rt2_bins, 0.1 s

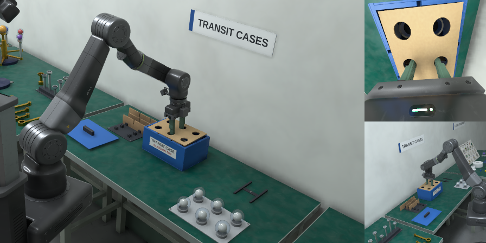R 567 -272 917, 5 -6 -100, 95 -31 6, 46. Base. Camera -908 -827 1729, 84 31 -44, 39 -91 11

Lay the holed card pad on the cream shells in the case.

0 128 128 125 131 130 128 158 128 128 128
